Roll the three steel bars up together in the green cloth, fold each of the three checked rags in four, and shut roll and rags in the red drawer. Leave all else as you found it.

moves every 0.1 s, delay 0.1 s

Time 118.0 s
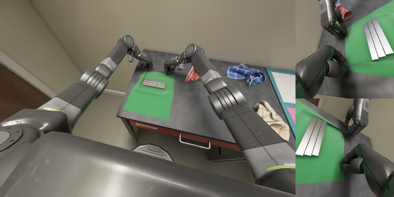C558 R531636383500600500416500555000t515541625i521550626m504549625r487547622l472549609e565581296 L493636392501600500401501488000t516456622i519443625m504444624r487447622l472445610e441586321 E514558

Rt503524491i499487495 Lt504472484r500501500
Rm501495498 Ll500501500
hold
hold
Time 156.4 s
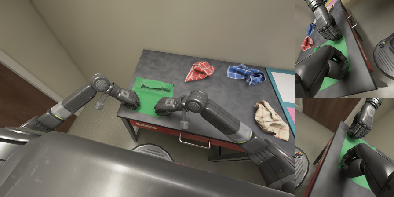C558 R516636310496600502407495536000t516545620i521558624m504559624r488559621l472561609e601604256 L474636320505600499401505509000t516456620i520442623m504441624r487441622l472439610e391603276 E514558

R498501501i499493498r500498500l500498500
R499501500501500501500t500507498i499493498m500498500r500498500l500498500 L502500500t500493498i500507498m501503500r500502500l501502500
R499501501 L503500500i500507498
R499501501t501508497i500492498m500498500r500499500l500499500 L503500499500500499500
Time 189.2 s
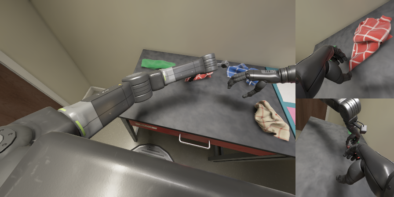C558 R603606327472595490422483561062t515508624i521585625m504585625r487586622l472588610e623579246 L559626367500600501509501400039t515480624i521426626m504426625r487425622l472423609e487578311 E514558

L494508503e497498502
L494509503e497498502
L495511502e499500500
L497511500e501500499
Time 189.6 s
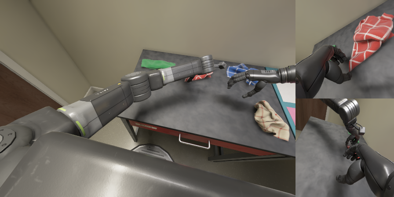C558 R603606327472595490422483561062t515508624i521585625m504585625r487586622l472588610e623579246 L557629369500600501508501400039t515480624i521426626m504426625r487425622l472423609e485578312 E514558

L500511497e503499498
L502510495e504498497
L503508495e505498497
L502505496e505498497
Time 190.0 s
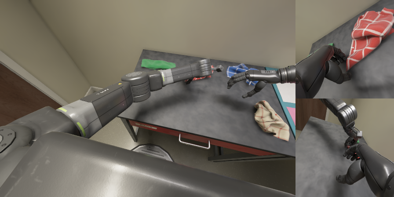C558 R603606327472595490422483561062t515508624i521585625m504585625r487586622l472588610e623579246 L557634368500600501508501400039t515480624i521426626m504426625r487425622l472423609e486578312 E514558

Le503498498
hold
hold
hold
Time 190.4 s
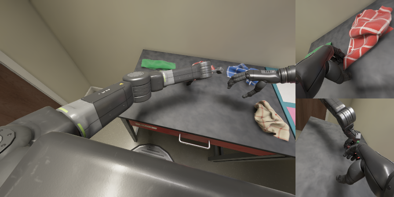C558 R603606327472595490422483561062t515508624i521585625m504585625r487586622l472588610e623579246 L558635367500600501508501400039t515480624i521426626m504426625r487425622l472423609e486578312 E514558

hold
hold
hold
L498498499
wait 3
L499499499501500500500t500498500i500503500m500503500r500502500l500502500
Lt500496500m500501500r500505500l500505500e501497500
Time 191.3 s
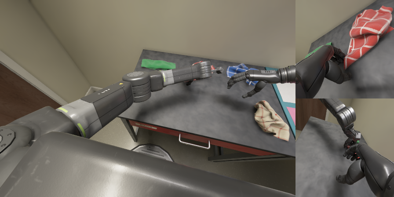C558 R603606327472595490422483561062t515508624i521585625m504585625r487586622l472588610e623579246 L558635368500600501508501400039t515480624i521426626m504426625r487425622l472423609e486578312 E514558

Lt500498500m500502500r500502500l500502500
L499498499t500495500i500506500m500505500r500505500l500505500e501493502
L499498499501500500500t500495500i500505500r500504500l500504500e501494502
Li500506500m500505500r500506500l500505500e501495501
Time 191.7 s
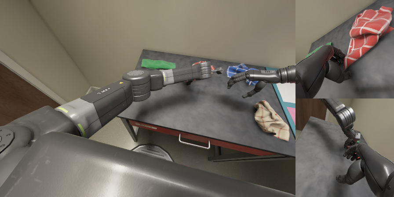C558 R603606327472595490422483561062t515508624i521585625m504585625r487586622l472588610e623579246 L558635367500600502508502400030t515476625i521431626m504430625r487430622l472428609e486577312 E514558

Lt500496500m500505500l500504500
Lt500496499i500504499m500502499r500506500l500507500
L498499499501500500500t500498500i500503500m500502500r500502500l500502500
Lt500496500i500505500m500505500r500505500l500505500
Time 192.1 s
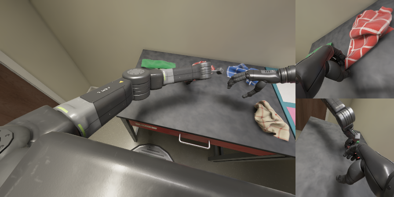C558 R603606327472595490422483561062t515508624i521585625m504585625r487586622l472588610e623579246 L558635367500600503508503400020t515471624i521436625m504435625r487437622l472435609e486576313 E514558

Lm500504500
Lt500496500i500505500m500505500r500505500l500506500
L499499499501500500500t500495500m500505500
Li500505500r500505500l500505500
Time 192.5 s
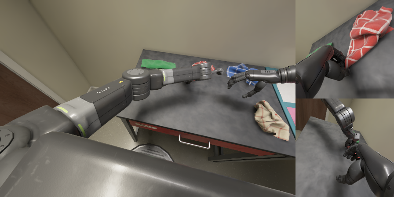C558 R603606327472595490422483561062t515508624i521585625m504585625r487586622l472588610e623579246 L558635367500600504508504400011t515467624i521441626m504440625r487441622l472439609e486576313 E514558

Lt500496500i500506500m500505500r500506500l500506500
Lt500495500i500506500m500505500r500506500l501506500
Lt500495500i500506499m500505500r500506500l501506500
Lt500495500i500507499m500505500r500506500l501506500
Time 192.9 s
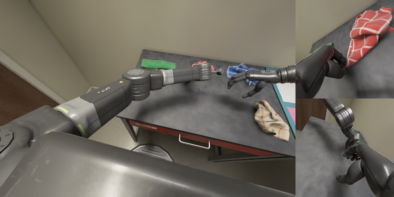C558 R603606327472595490422483561062t515508624i521585625m504585625r487586622l472588610e623579246 L558635367499600505508505400001t515463625i521447626m504446625r487448622l472446610e486576313 E514558

Lt500494500m500505500
Lt500492499m500506499
Lt501493498m500501499
Lt502485495i499508497m500503498
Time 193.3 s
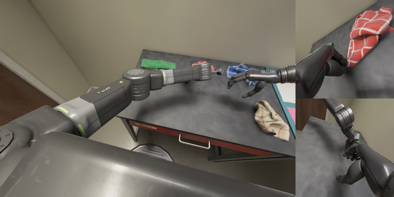C558 R603606327472595490422483561062t515508624i521585625m504585625r487586622l472588610e623579246 L558635367499600505508505400000t514462626i522449626m504450626r487453622l473451610e486576313 E514558

Lt503478492i498512495m501505497
Lt503474490i498514494m501506497
Lm501506497
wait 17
L499492499501501500500
L499484500
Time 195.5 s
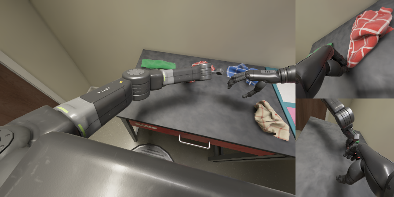C558 R603606327472595490422483561062t515508624i521585625m504585625r487586622l472588610e623579246 L558635367499600505508505400000t513461625i522451625m504451625r487453622l473451610e486576313 E514558

L499475501502503500500
L499470501502503500500e493482511
L499467501504505500500e491478514
L500465502506506499500e491477514
